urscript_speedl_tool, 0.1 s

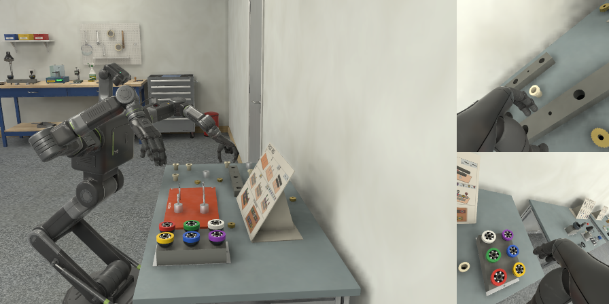R -257 385 1347, 0 100 0, 72 0 -70, 96, tips 15 -12 123, 21 106 124, 4 106 125, -13 107 122, -28 104 102. L -9 613 2101, 0 100 0, -100 0 -9, 54, tips 15 -12 124, 24 -81 126, 6 -82 125, -10 -41 65, -21 -39 59. Base. Camera 706, 0 26 97, 100 1 0

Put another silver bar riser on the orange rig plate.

speedl(in_tool([0.000, 0.000, 0.000, 0.00, 0.00, 0.00]), a=5) # right
rq_move(0) # right
set_thumb([0.000, 0.000, 0.000]) # right
set_index([0.000, 0.000, 0.000]) # right
set_middle([0.000, 0.000, 0.000]) # right
set_ring([0.000, 0.000, 0.000]) # right
set_little([0.000, 0.000, 0.000]) # right
speedl(in_tool([-0.177, -0.165, 0.024, 0.00, 0.00, 0.00]), a=5) # left
rq_move(111) # left
set_thumb([0.000, 0.000, 0.000]) # left
set_index([0.000, 0.000, 0.000]) # left
set_middle([0.000, 0.000, 0.000]) # left
set_ring([0.000, 0.000, 0.000]) # left
set_little([0.000, 0.000, 0.000]) # left
set_base([0.000, 0.000, 0.00])
